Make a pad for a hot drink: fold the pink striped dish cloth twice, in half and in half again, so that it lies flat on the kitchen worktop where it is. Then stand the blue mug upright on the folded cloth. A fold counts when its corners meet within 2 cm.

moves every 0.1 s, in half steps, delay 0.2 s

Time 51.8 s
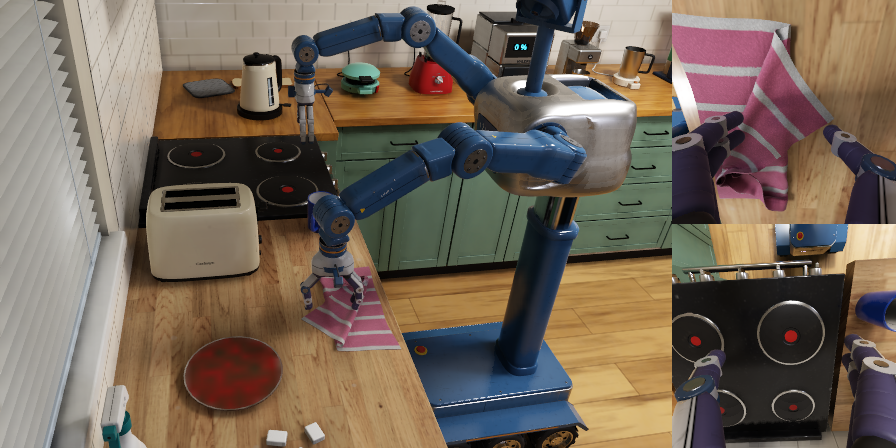C533 R479682664500600500518500402126t500425646i512574647m488574647e563606679 L502721513503600501401503489088t500553646i512448646m488448647e576635544

hold
hold
hold
L533528514
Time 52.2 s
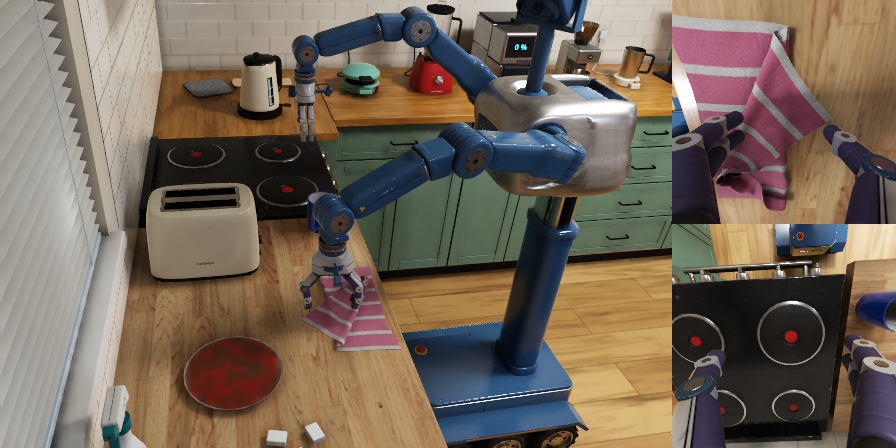C533 R480682664500600500518500402126t500425646i512574647m488574647e563606679 L502721513503600501401503489088t500553646i512448646m488448647e576635544

L533542514
L533546514
L531540512501500496500
L533532512
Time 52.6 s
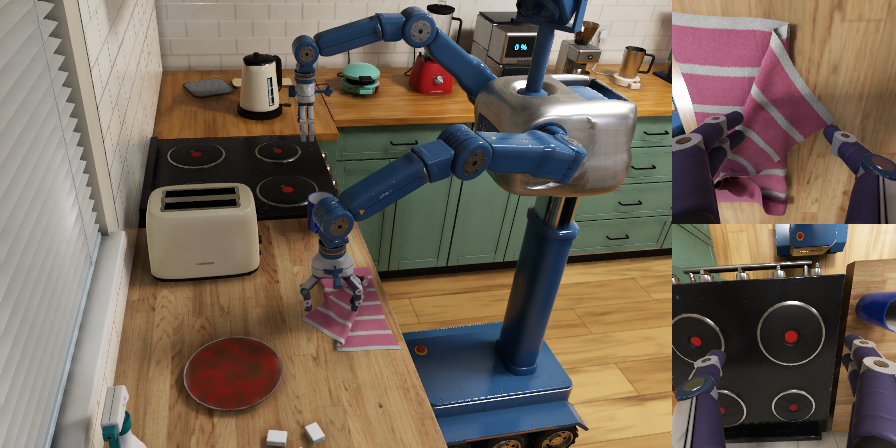C533 R480682664500600500518500402126t500425646i512574647m488574647e563606679 L502724513503600501401503489088t500553646i512448646m488448647e575638544

L533528514
L533526514
L533526514503500493500
L533524512
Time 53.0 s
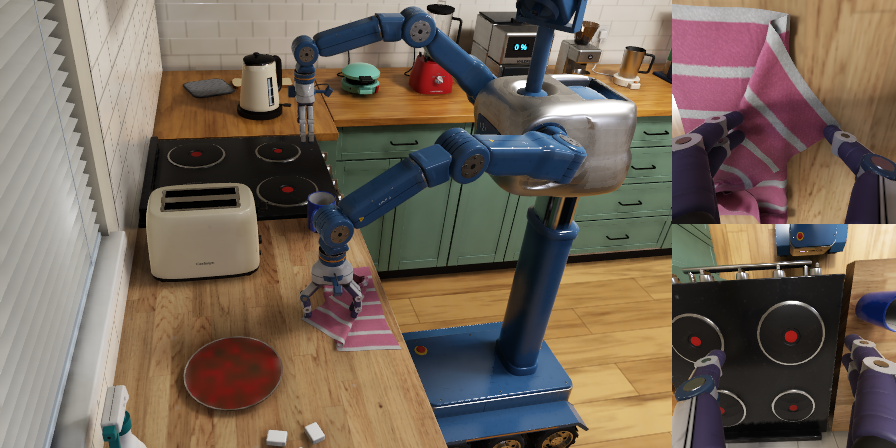C533 R480682664500600500518500402126t500425646i512574647m488574647e563606679 L502728513502600500401502489088t500553646i512448646m488448647e575639544

hold
hold
Lm500501500
Lt500494500i500507500m500506500
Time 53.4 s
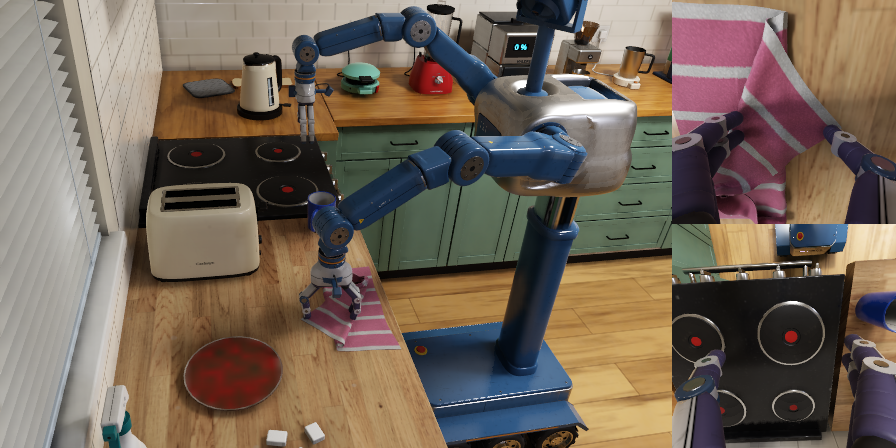C533 R480682664500600500518500402126t500425646i512574647m488574647e563606679 L501729513502600500401502489088t500553645i512448646m488447646e574640544

L540522514t500488500i500513500m500512500
L544522515504500489500m500512500
L544520514i500513500m500513500
L544520514t500495500i500512500m500512500
L544520514502500491500t500496500i500505500m500511500
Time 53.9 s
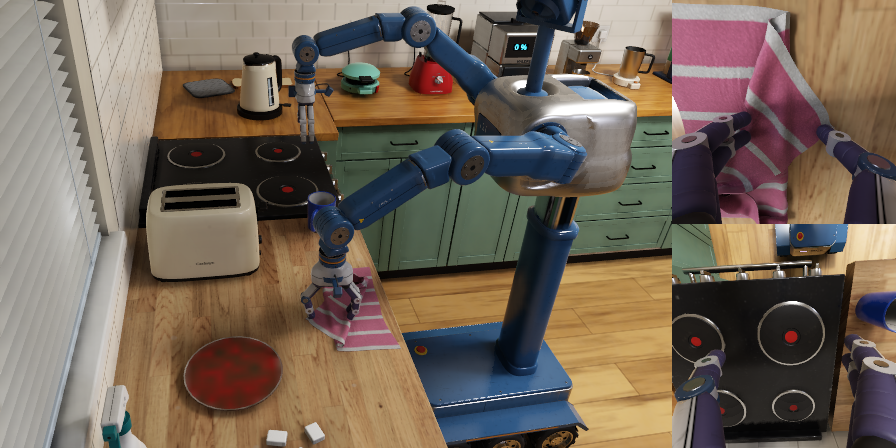C533 R480682664500600500518500402126t500425646i512574647m488574647e563606679 L502728513503600500401503489070t500544645i512458646m488457646e574639544

L544520514t500493500i500505500m500505500
L544518514t500490500i500504500m500505500
Lt500495500i500505500
L539516512t500491499i500509499m500508499
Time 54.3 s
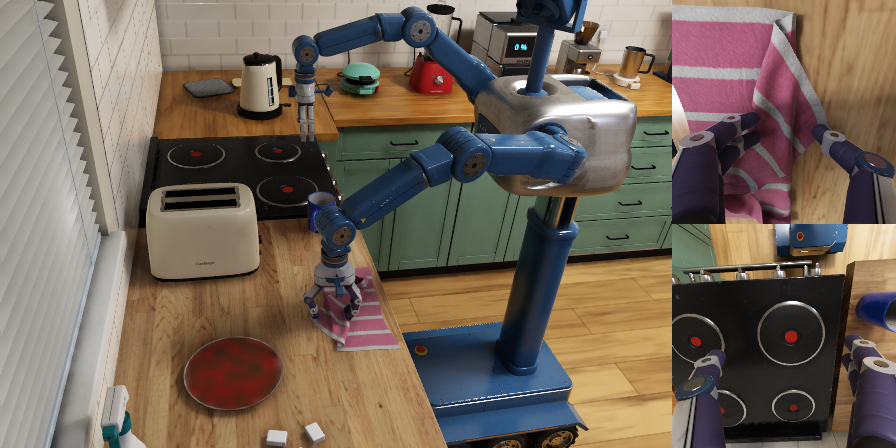C533 R480682664500600500518500402126t500425646i512574647m488574647e563606679 L504728514503600500401503489054t500538645i512466646m488467646e575637544

L539516510t500487497i500513498m500512498
L539514510t500487497i500512498m500511498
Lt500491499m500508499
L531512510t500497500i500505500m500505500
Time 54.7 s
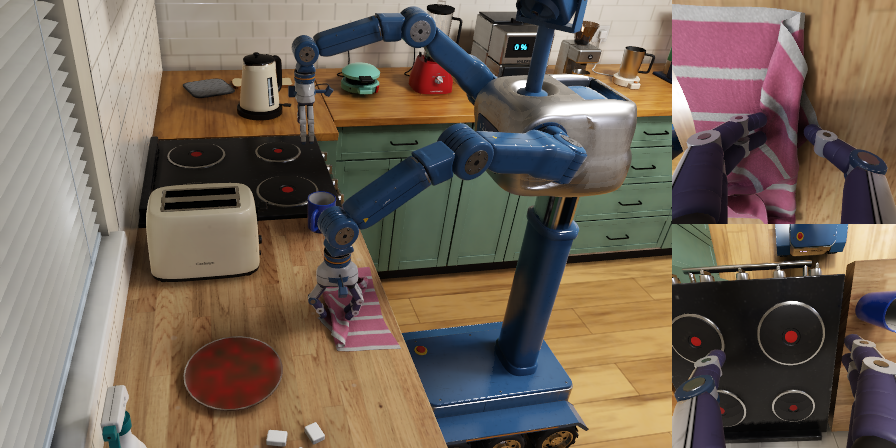C533 R480682664500600500518500402126t500425646i512574647m488574647e563606679 L505729514503600500401504489035t500528644i512476645m488475645e576636544

Lt500500502i500502501m500502501
Lt500502501
Lt500502501
hold
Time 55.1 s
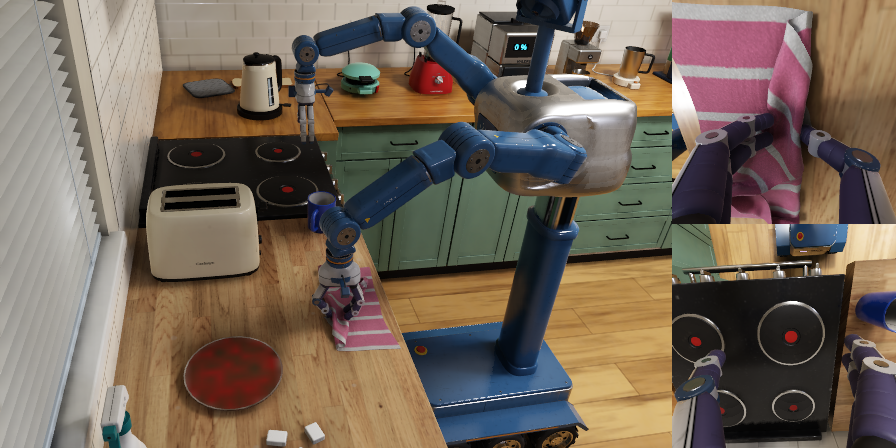C533 R480682664500600500518500402126t500425646i512574647m488574647e563606679 L507729514504600501401504489025t500523644i512481645m488481645e576635543

L524510507t500501501m500501501
L520504506500498500500t500496500i500504500m500504500
L515496505499498504500t500492498i500507498m500508498
L513492505499500504500t500489497i500509497m500509497
L513494505t500491497i500508497m500509497
L513498505t500494499i500506499m500506499
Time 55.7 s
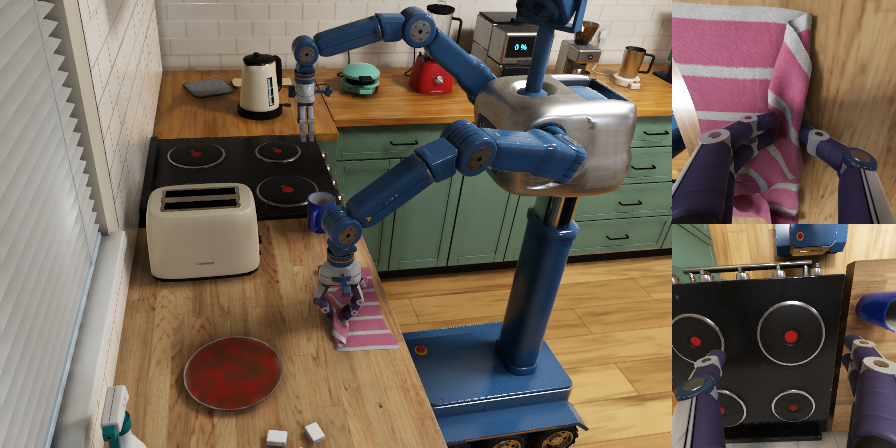C533 R480682664500600500518500402126t500425646i512574647m488574647e563606679 L506728514501600500401501488016t500519643i512486645m488485645e578631543

L513502505t500496500i500505500m500504500
L513504505t500497500i500504500m500503500
L513506505t500496499i500504499m500504499
Lt500495499i500505499m500505499
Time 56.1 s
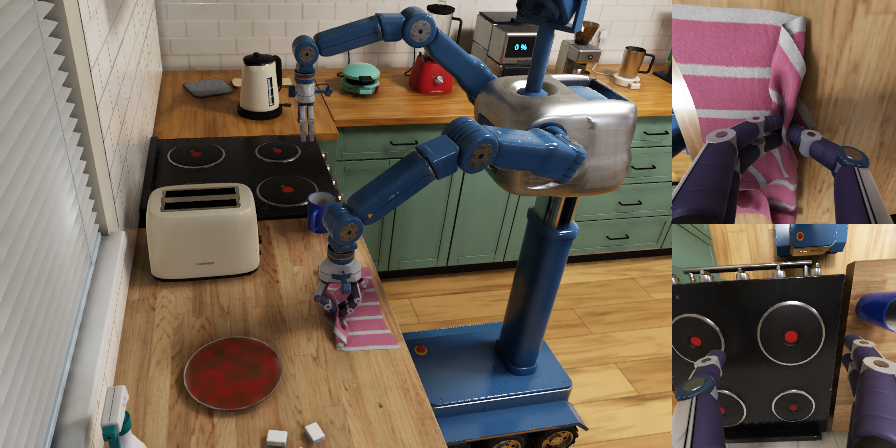C533 R480682664500600500518500402126t500425646i512574647m488574647e563606679 L506727514501600500401501489002t500512642i512492643m488492643e578631543

L518504507
hold
Lt500494498i500505499m500506498
L519500502
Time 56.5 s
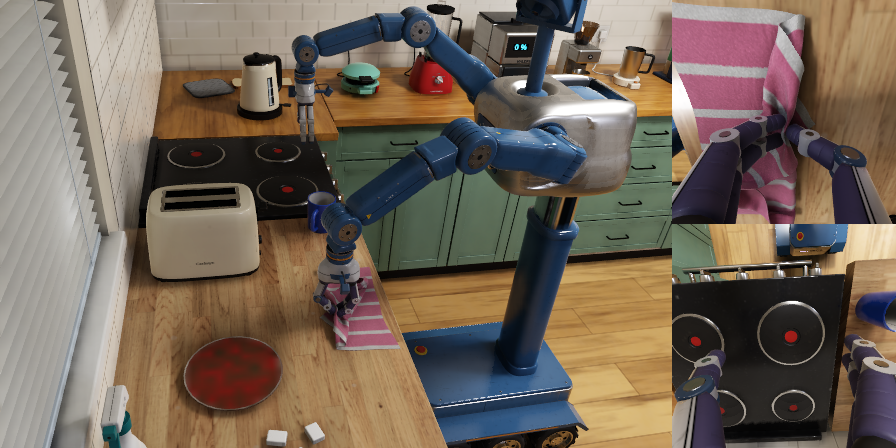C533 R480682664500600500518500402126t500425646i512574647m488574647e563606679 L505727514501600500401501489000t500511642i512494644m488493644e577632543

L519496502i500506498
L521490502t500493498m500506498
L523488501
L523484501t500493497m500507498
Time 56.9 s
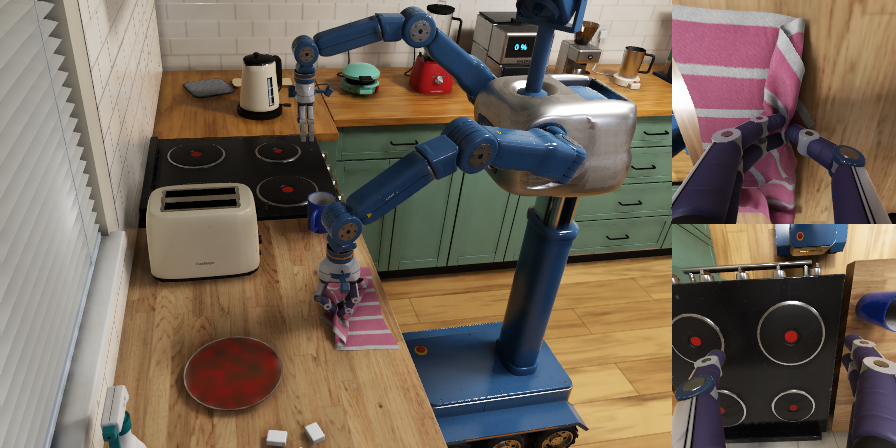C533 R480682664500600500518500402126t500425646i512574647m488574647e563606679 L505726514501600500401501489000t500511643i512494645m488493645e578631543

L523484501t500493497i500507498
L519490502m500508497
Lt500492497
hold
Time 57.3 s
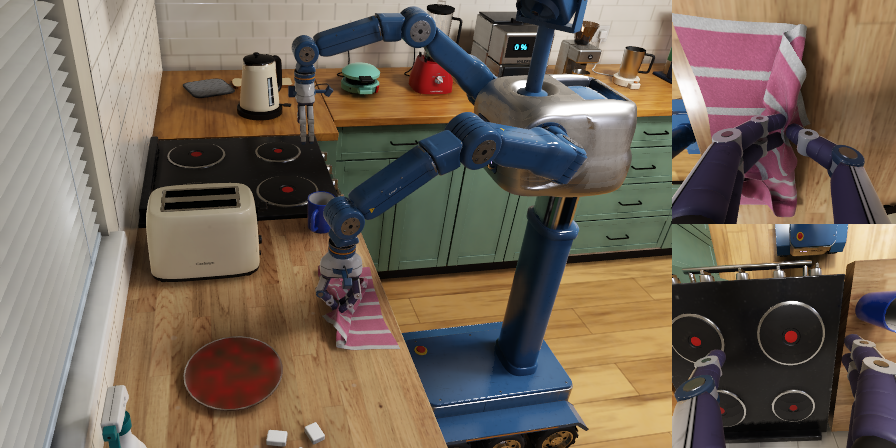C533 R480682664500600500518500402126t500425646i512574647m488574647e563606679 L506722514501600500401501489000t500511643i512494645m488493645e579628543

Lm500508497
Li500507497
Lt500491496
hold
L516498501500508498500
L520494496500524500500
L523492491500538500500
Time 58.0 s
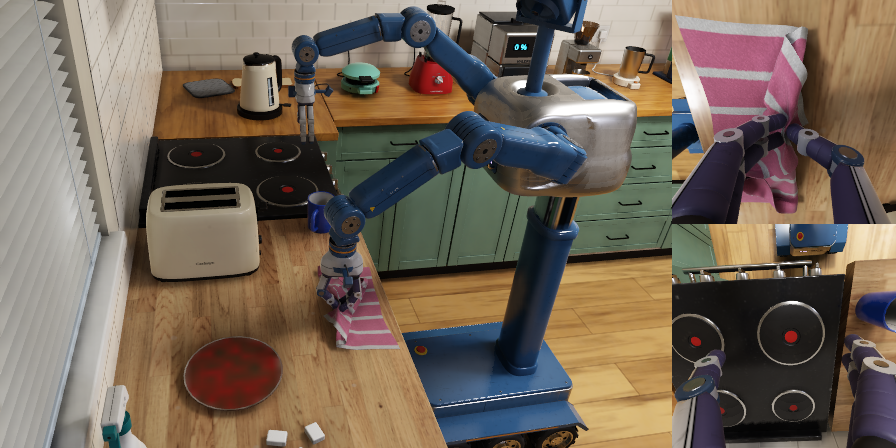C533 R480682664500600500518500402126t500425646i512574647m488574647e563606679 L507722514501600500401501489000t500511644i512495645m488494646e579628543

L524490489500544500500
L524488487498548500500
L524488487498548500500
L522488487500546500500
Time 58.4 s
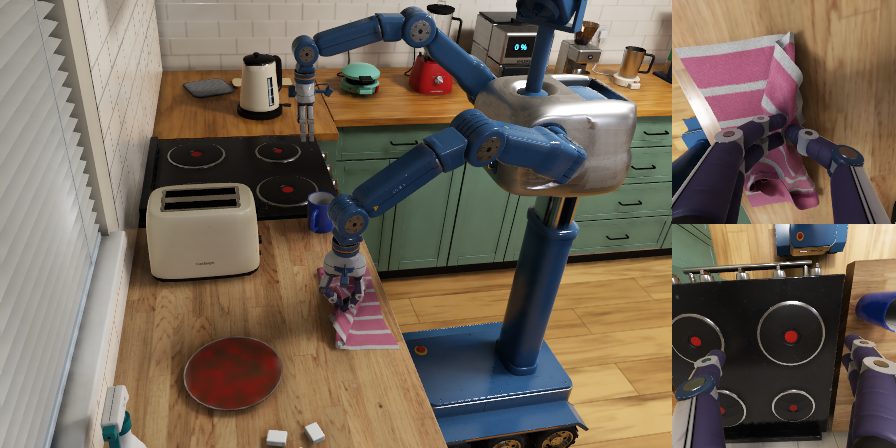C533 R480682664500600500518500402126t500425646i512574647m488574647e563606679 L509720512500600500401500517000t500511644i512495645m488494646e582625541

L520488488500538500500
L516492491500526500500m500508497
L511494496498512500500
hold
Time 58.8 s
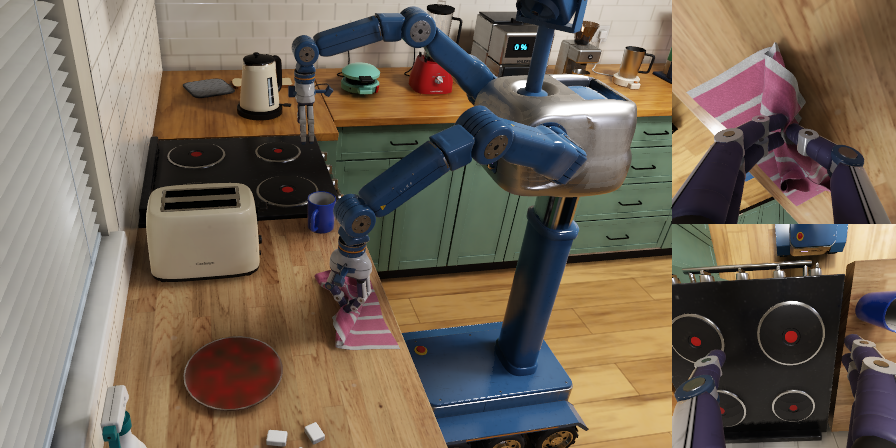C533 R480682664500600500518500402126t500425646i512574647m488574647e563606679 L511718510500600500410500544000t500511644i512495645m488494645e584623539

hold
hold
hold
hold
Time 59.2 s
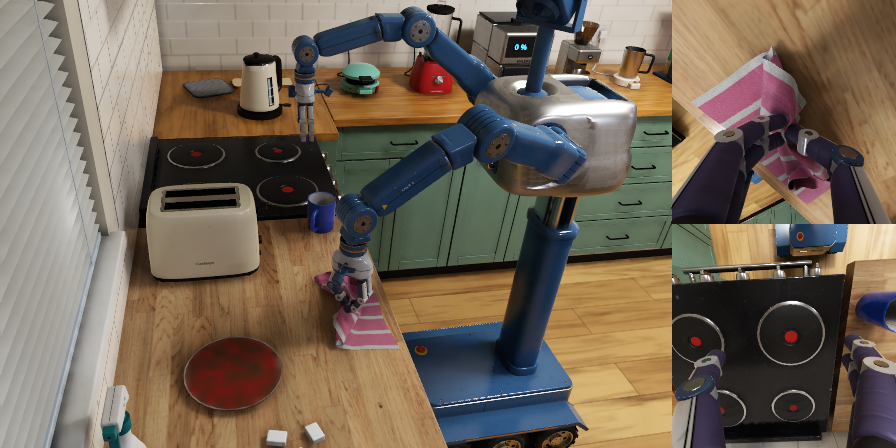C533 R480682664500600500518500402126t500425646i512574647m488574647e563606679 L512718509500600499413500549000t500511644i512495645m488494646e584623539

L505500503500484500500
L500504508500468500500
L497506513500458500500
L495508515500454500500
L497510515500454500500i500507497
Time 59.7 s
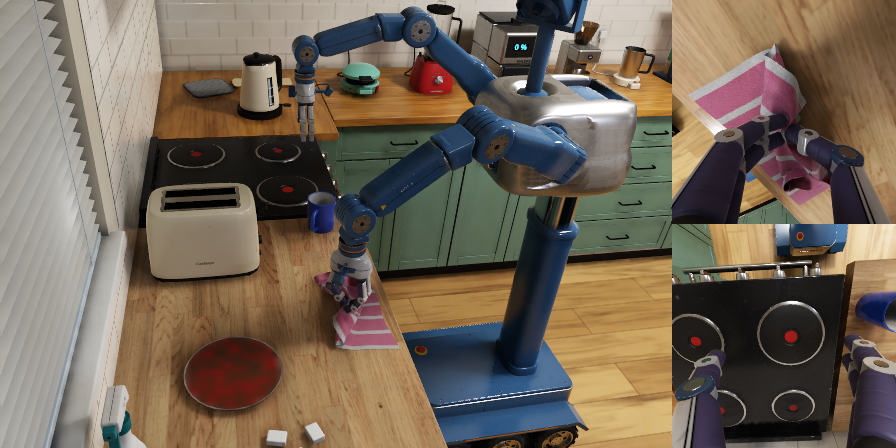C533 R480682664500600500518500402126t500425646i512574647m488574647e563606679 L510719510500600500407500537000t500511644i512495645m488494646e582624540

L497510515500456500500
L497512515500458500500
L499518515500464500500i500507497
L499526515500478498500
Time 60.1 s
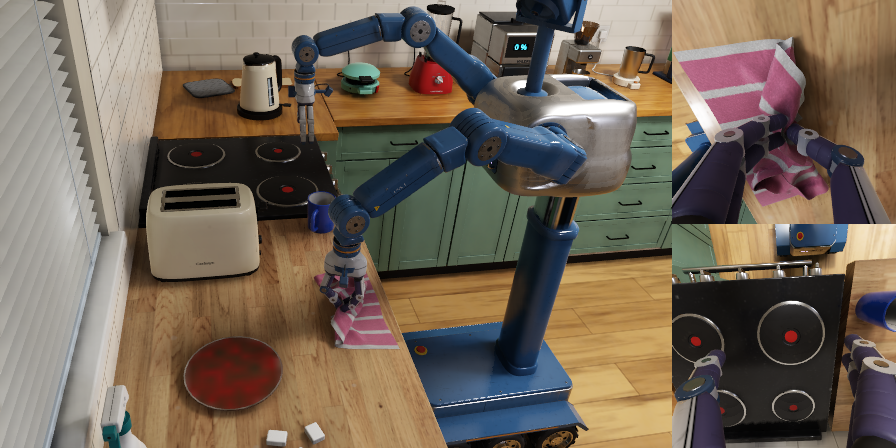C533 R480682664500600500518500402126t500425646i512574647m488574647e563606679 L508721513500600500400500509000t500511644i512495645m488495646e581626542

L498530513502492498500
L506522509
hold
hold
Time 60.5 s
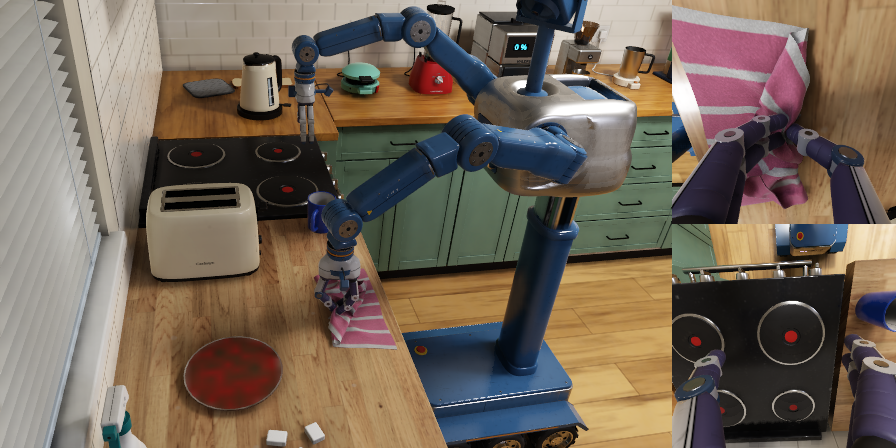C533 R480682664500600500518500402126t500425646i512574647m488574647e563606679 L505726515501600500400501492000t500511644i512496645m488495646e577631544

hold
L522502506m500507497
L524502505t500500499i500497500m500498499
L527502503500498498500t500516501i500480502m500481501
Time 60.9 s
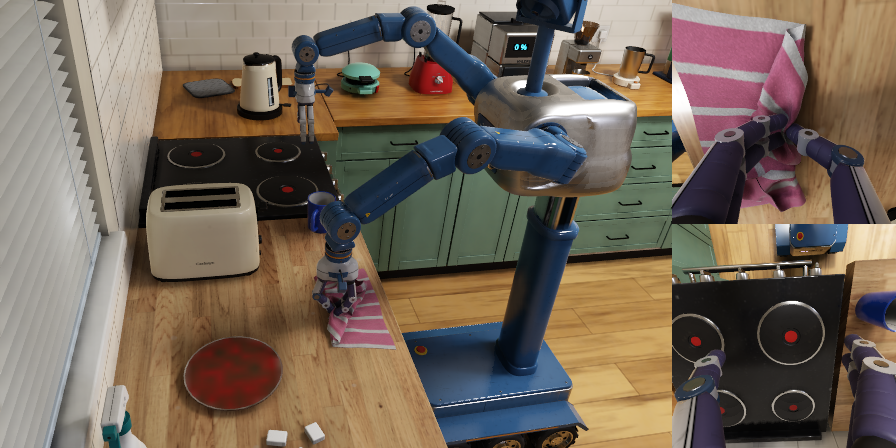C533 R480682664500600500518500402126t500425646i512574647m488574647e563606679 L504726515500600501400500492000t500511644i512496645m488495646e577632544

L529500502t500527502i500471502m500471501
L525498503t500526502
L521498502500500500500i500480500m500480500
Lm500490500
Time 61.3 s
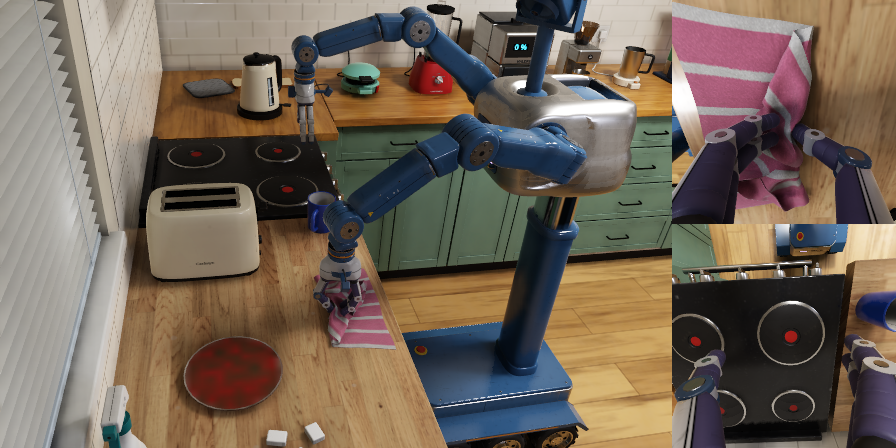C533 R480682664500600500518500402126t500425646i512574647m488574647e563606679 L506726515500600500400500492024t500523645i512482647m488482646e578629543

L513500502
hold
hold
hold
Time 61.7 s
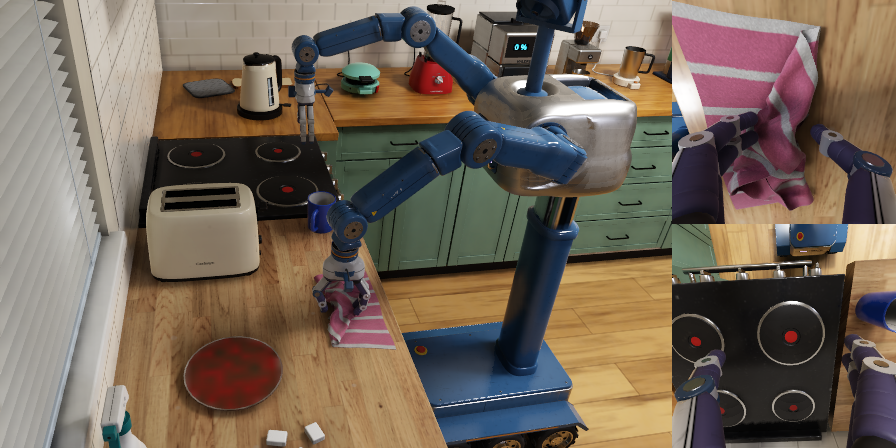C533 R480682664500600500518500402126t500425646i512574647m488574647e563606679 L507726516500600500400500492059t500539646i512463647m488463647e579628543

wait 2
L511470504t500494500i500506500m500506500
L509446506498506500500t500498500i500501500m500501500
L510450508498532500500t500494499i500505499m500505499
L512474510500562498500t500495500i500505500m500505500
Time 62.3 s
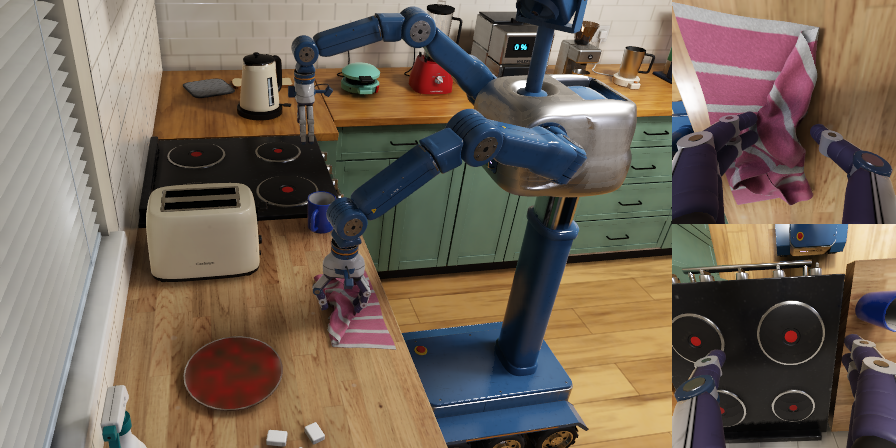C533 R480682664500600500518500402126t500425646i512574647m488574647e563606679 L507722516500600500400500493055t500537646i512464647m488465647e579627543

L510488510500576498500t500495500
L506492511500580500500t500495500i500505500m500505500
L507492513500580500500t500495500i500505500m500505500
L509492514500580500500t500497499i500503499m500502499
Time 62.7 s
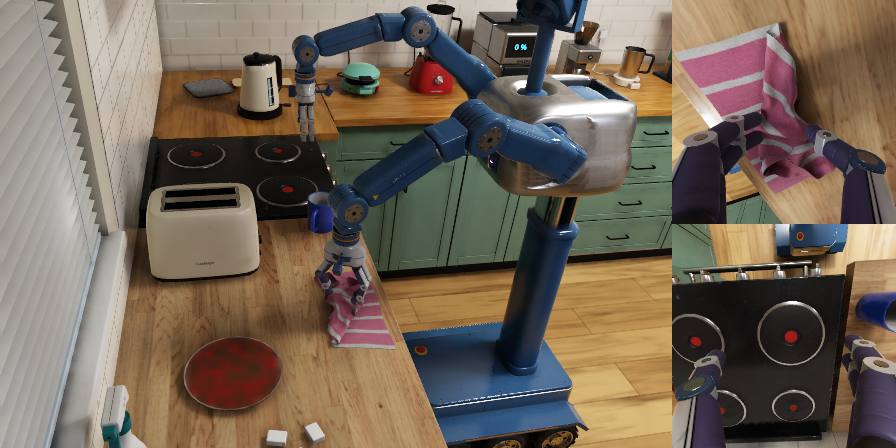C533 R480682664500600500518500402126t500425646i512574647m488574647e563606679 L508717518500600500407500536045t500531645i512469647m488469647e581622544

L509494514498582500500t500492498i500506499m500506499
L509496514498584500500t500498500i500502500m500502500
L509498513500580500500t500494499i500505499m500505499
L507498513500580500500t500503502i500500501m500499501
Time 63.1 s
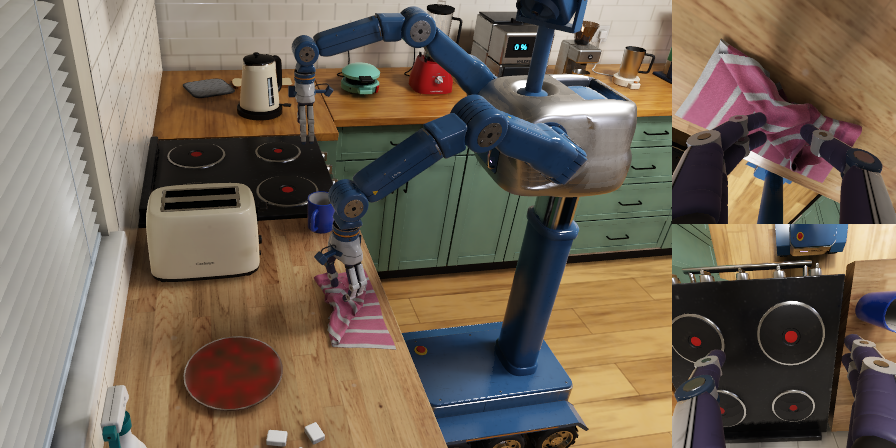C533 R480682664500600500518500402126t500425646i512574647m488574647e563606679 L508716521500600499443501582034t500525644i512474646m488474646e581620546

L507500513500582500500t500503501
L509502514500582500500i500498501
L509502514500578500500
L507502513500572500500
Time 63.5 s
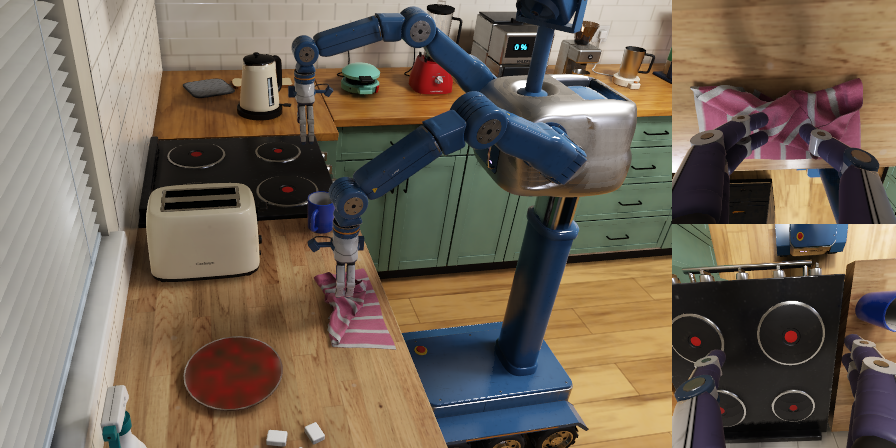C533 R480682664500600500518500402126t500425646i512574647m488574647e563606679 L508717524500600500499500600034t500526646i512475647m488475647e581619547

L506502509500556500500
L507502507500540500500
L507498503500520500500
hold
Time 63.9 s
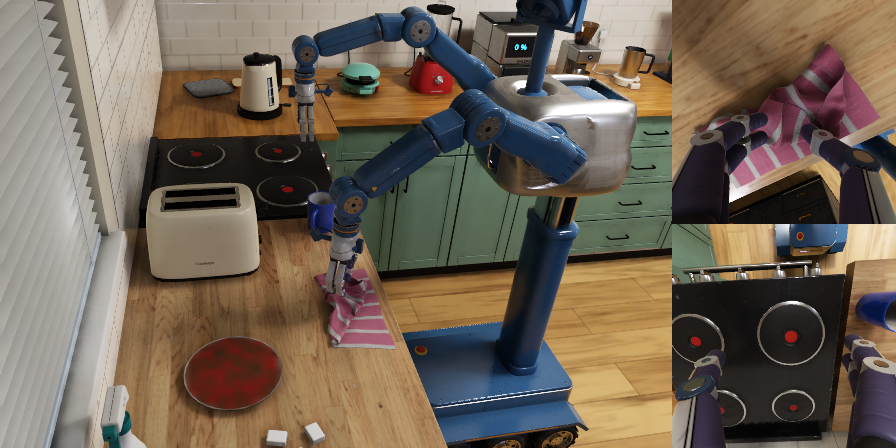C533 R480682664500600500518500402126t500425646i512574647m488574647e563606679 L508718527500600500544500590036t500527646i512474647m488474647e581618549

hold
L508498498
L506500499t500495500i500505500m500505500
L502510498498496500500
L498520498498492500500t500495500i500505500m500506500
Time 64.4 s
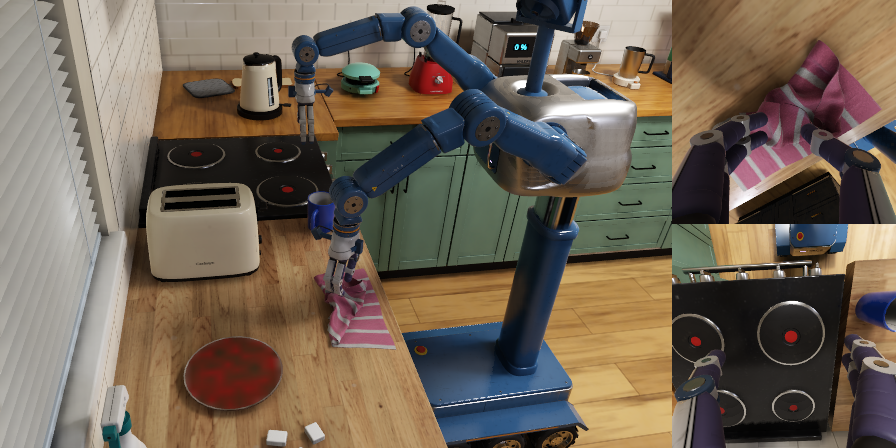C533 R480682664500600500518500402126t500425646i512574647m488574647e563606679 L508718527500600500549500587036t500527646i512474647m488474647e581618549

L500526498t500498499i500502499m500502499
L502526500t500494498i500505498m500505498
L504524499t500497499i500502499m500502499
L504520499t500493498i500505499m500505499
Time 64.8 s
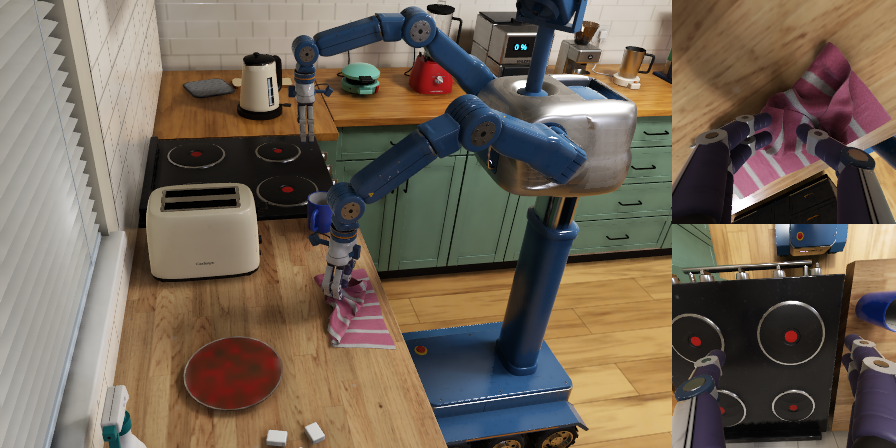C533 R480682664500600500518500402126t500425646i512574647m488574647e563606679 L507722527500600499546500589025t500522645i512479646m488480646e579621549

Lt500491497i500507498m500507498
L508502500t500491497i500508498m500508498
Lt500505502i500497501m500496501
Lm500494502
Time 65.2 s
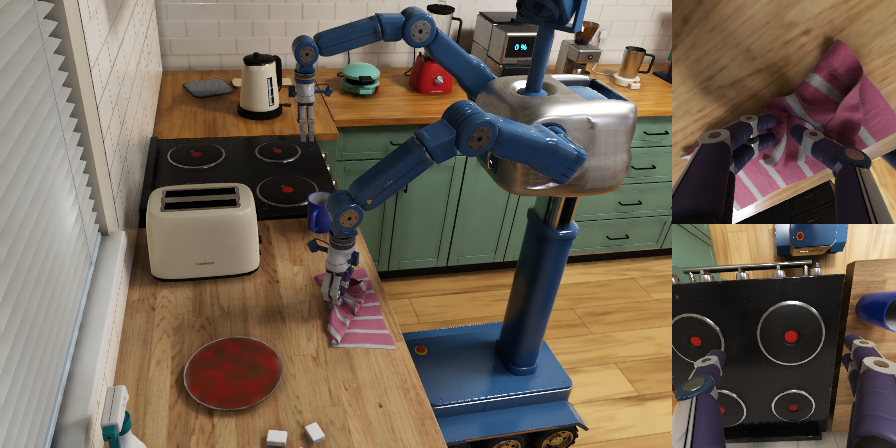C533 R480682664500600500518500402126t500425646i512574647m488574647e563606679 L506726527500600499546500589011t500514643i512485645m488485645e578624549

hold
L506498499
Li500498501
Li500499501
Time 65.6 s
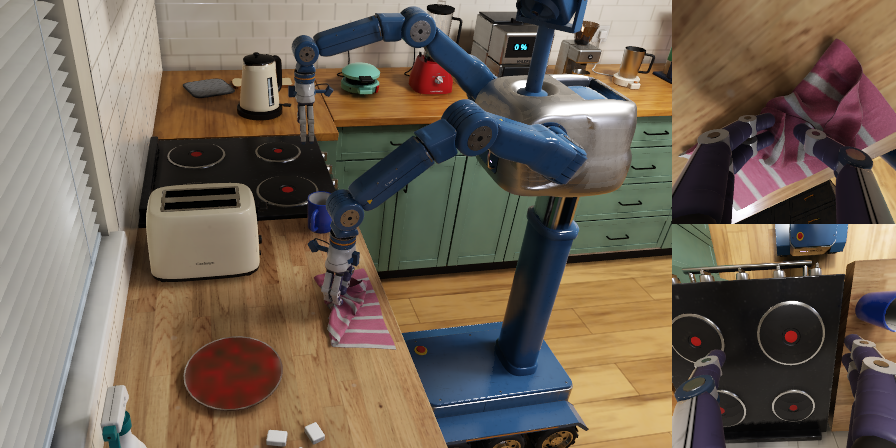C533 R480682664500600500518500402126t500425646i512574647m488574647e563606679 L507726527500600499546501589021t500520645i512481646m488481646e578624549

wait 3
L509500502491498504500
L509502504484498509500
L507504505480500510500
L507504505482500510500
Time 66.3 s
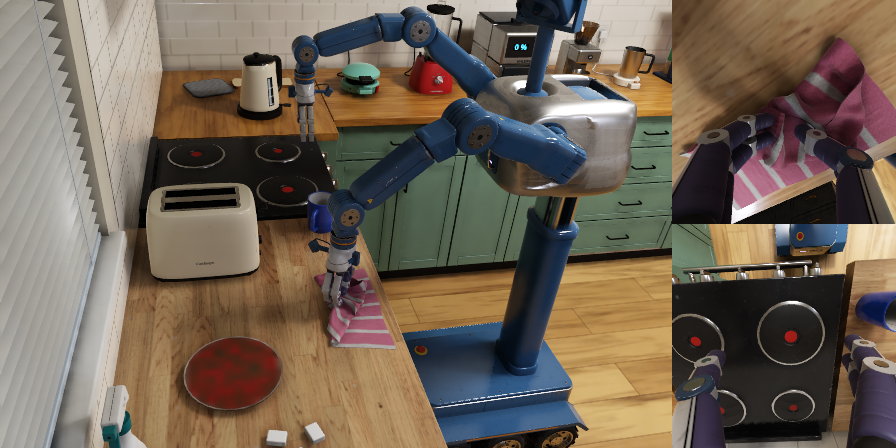C533 R480682664500600500518500402126t500425646i512574647m488574647e563606679 L507727527498600496546505589022t500520645i512480647m488481646e578623550

hold
L506500499
hold
hold
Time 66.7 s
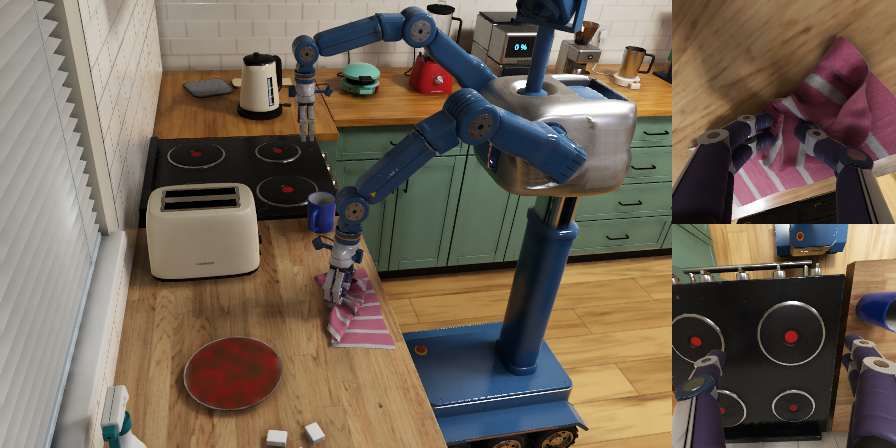C533 R480682664500600500518500402126t500425646i512574647m488574647e563606679 L507727528493599486545516588022t500520645i512480647m488481646e579619553

L506498499498500500500t500501501
Lt500496501i500505500m500504501
L506500499
L505502497498500500500t500495500i500505500m500504500
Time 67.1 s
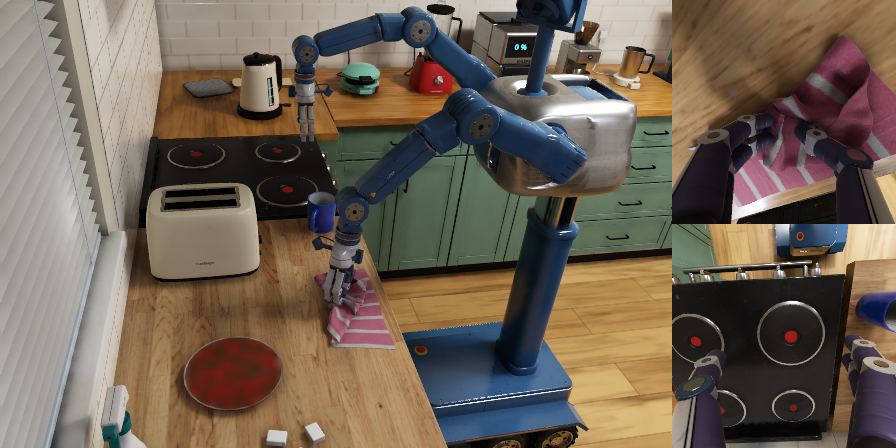C533 R480682664500600500518500402126t500425646i512574647m488574647e563606679 L507727527493599486546516588022t500520645i512480647m488481646e579619553

L503502495t500494500i500506500m500506500
L503500495t500494500i500506500m500506500
Lt500495500i500506500
Lt500494500i500506500m500506500
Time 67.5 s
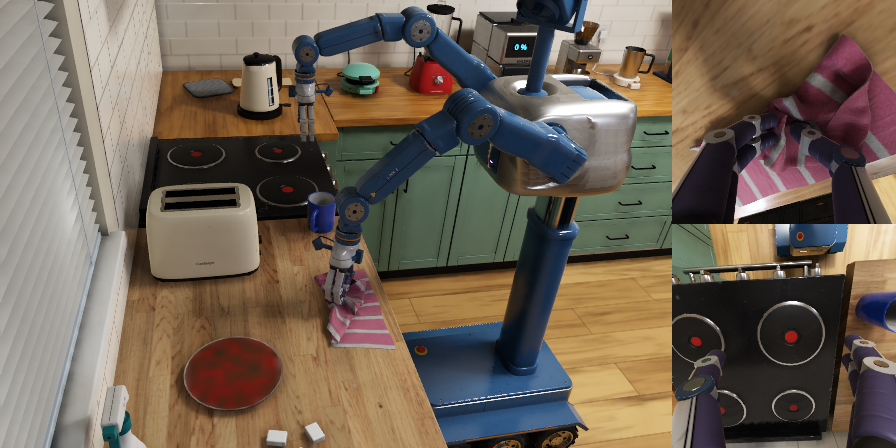C533 R480682664500600500518500402126t500425646i512574647m488574647e563606679 L507728527493599485546516587009t500513646i512487647m488487647e578620553

Lt500494500i500506500m500506500
L506498499500500500500i500506499m500507499
L507494496504500497500t500494499i500507499m500507499
L509490494505500497500t500493499i500508499m500508499
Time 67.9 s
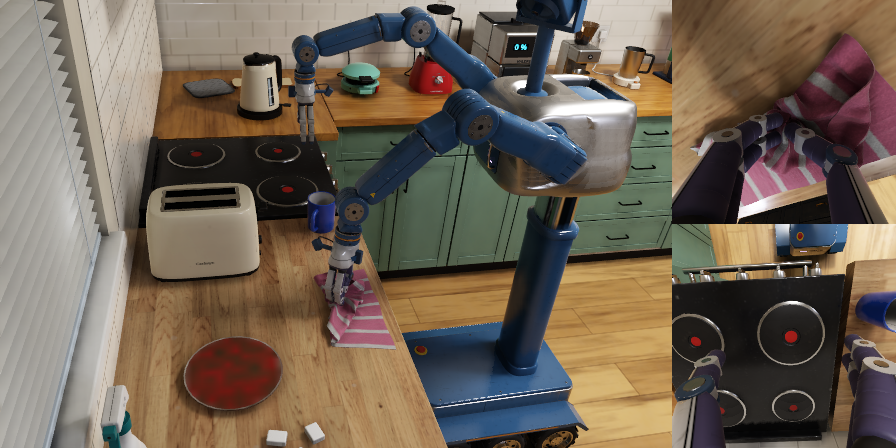C533 R480682664500600500518500402126t500425646i512574647m488574647e563606679 L507728527493599485546517587001t500509646i512491648m488491648e578620553

L511484494509498494500m500507499
L513478493511498494500t500492497i500507497m500507497
L515474493515500493500t500486493i500512494m500511494
L514474491515500493500t500482491i500515493m500514493
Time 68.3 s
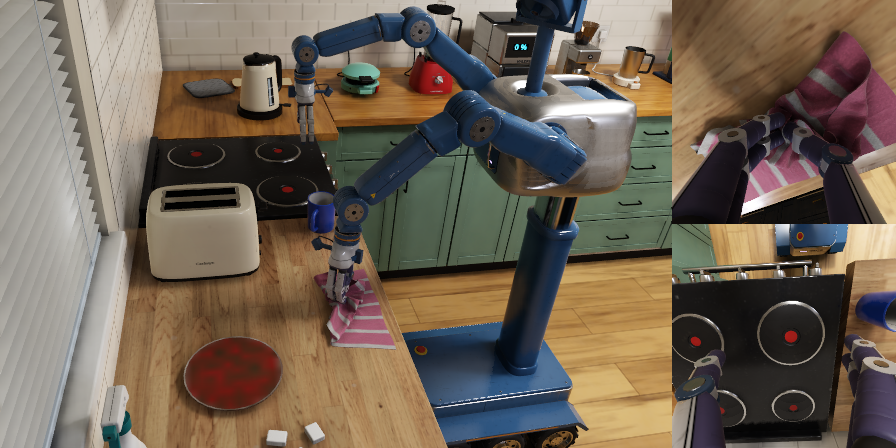C533 R480682664500600500518500402126t500425646i512574647m488574647e563606679 L507725526496599490546510588000t500507647i512493649m488494648e579620551

L511482494509500494500
L509492496504500497500
L506498501
hold
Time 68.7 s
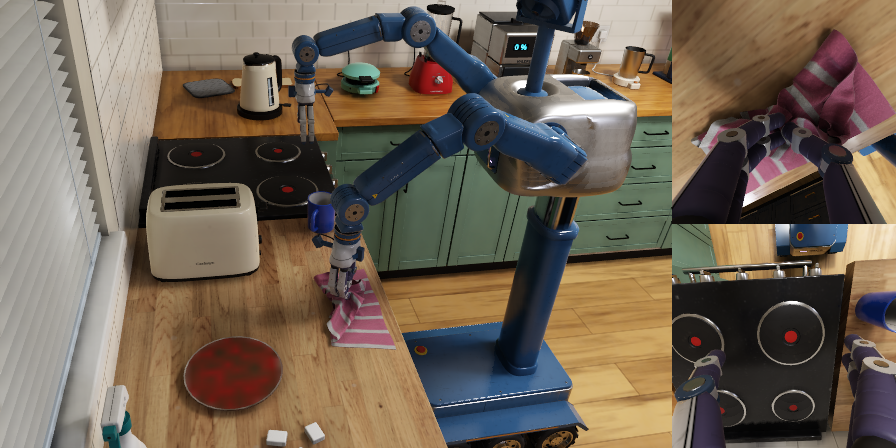C533 R480682664500600500518500402126t500425646i512574647m488574647e563606679 L509722525500600499547501588000t500507647i512493648m488495648e580620548

L508496498498502500500
L513490495498518500500
L517484492500534500500
L522480489500548500500
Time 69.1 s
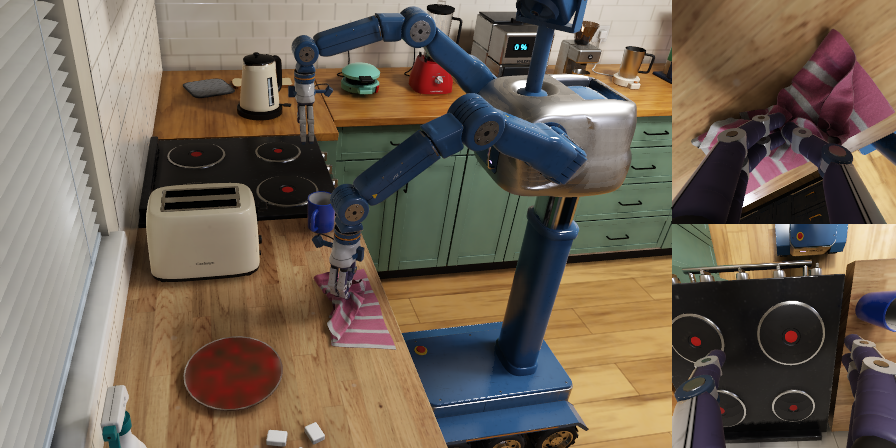C533 R480682664500600500518500402126t500425646i512574647m488574647e563606679 L509721525500600499551501586000t500507647i512493648m488495648e581620548

L524478487500556500500
L525478485500560500500
L525482485500560498500
L526488487500560498500
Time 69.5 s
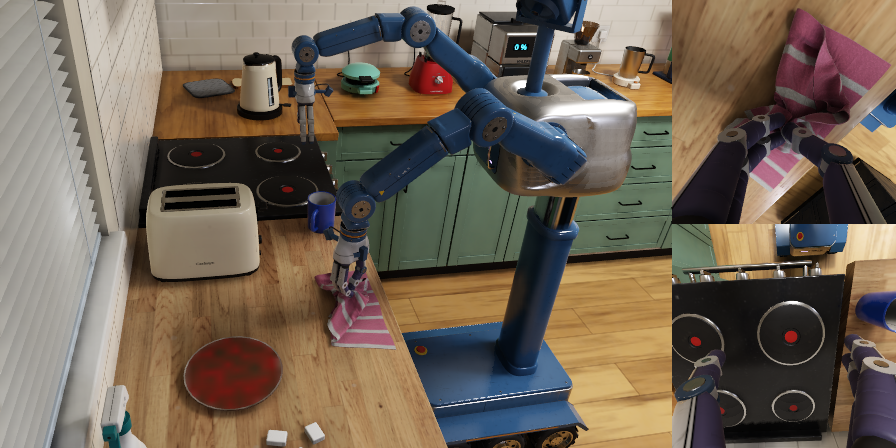C533 R480682664500600500518500402126t500425646i512574647m488574647e563606679 L513717523499600500580501560000t500507647i512493648m488495648e585616545

L526494487500558498500
L527498484500560500500
L527500484500560500500
L527504484498558498500
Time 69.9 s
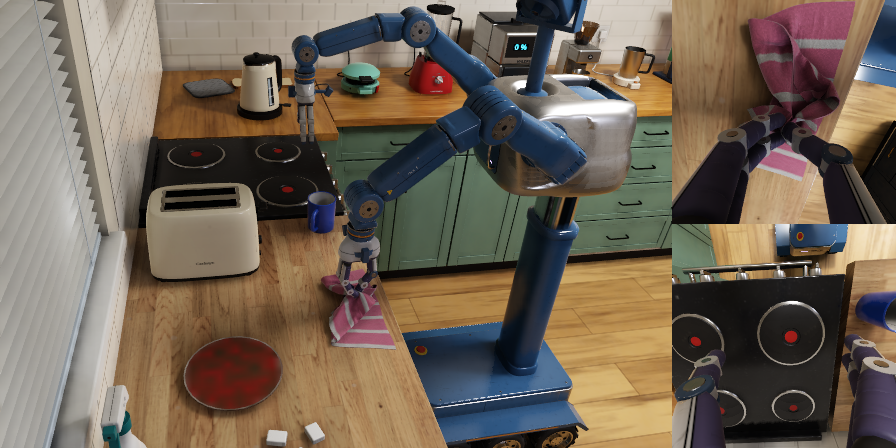C533 R480682664500600500518500402126t500425646i512574647m488574647e563606679 L516716520500600500597500526000t500507647i512494648m488495648e587614543

L525506485498560498500
L523512485500560500500
L524518487500558500500
L522522489498548500500
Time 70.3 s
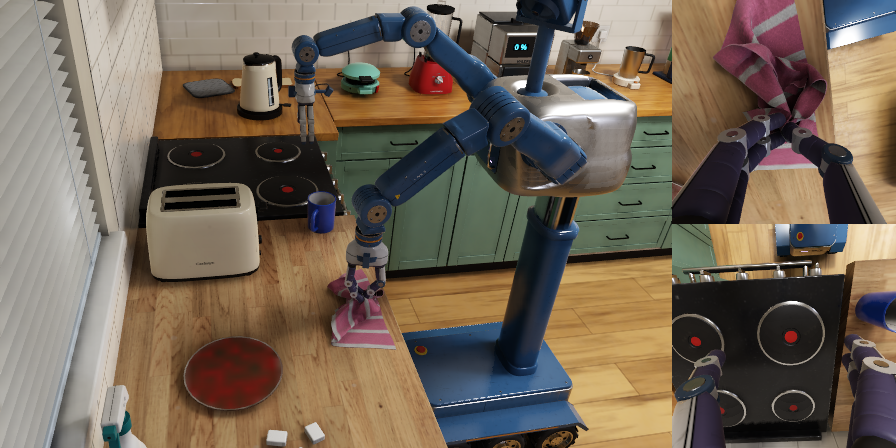C533 R480682664500600500518500402126t500425646i512574647m488574647e563606679 L521718517500600500597500477000t500507647i512494648m488495648e591613539

L519518492498538498500
L514510497500522498500
hold
hold
